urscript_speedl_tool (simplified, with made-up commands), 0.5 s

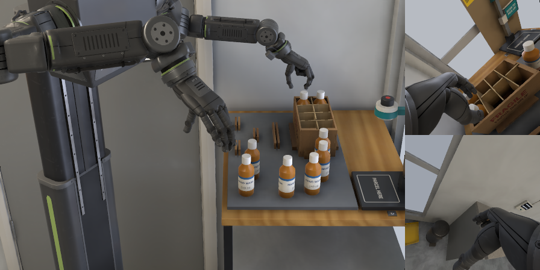R -6 575 1013, 0 100 0, 82 0 -57, 81, tips 13 -10 103, 18 89 104, 3 90 105, -11 90 102, -24 88 86. L 281 860 1822, 3 100 -2, -100 4 9, 34, tips 12 -16 104, 20 -62 105, 5 -62 105, -9 -34 54, -18 -33 50. Base. Camera 1044, -2 49 87, 100 3 0

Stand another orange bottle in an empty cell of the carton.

right: speedl(in_tool([-0.001, 0.000, 0.000, 0.00, 0.00, 0.00]), a=5)
right: rq_move(0)
right: set_thumb([0.000, 0.000, 0.000])
right: set_index([0.000, 0.000, 0.000])
right: set_middle([0.000, 0.000, 0.000])
right: set_ring([0.000, 0.000, 0.000])
right: set_little([0.000, 0.000, 0.000])
left: speedl(in_tool([0.211, 0.100, -0.003, 0.00, -0.01, 0.27]), a=5)
left: rq_move(149)
left: set_thumb([0.000, 0.000, 0.000])
left: set_index([0.000, 0.000, 0.000])
left: set_middle([0.000, 0.000, 0.000])
left: set_ring([0.000, 0.000, 0.000])
left: set_little([0.000, 0.000, 0.000])
set_base([0.000, 0.000, 0.000])
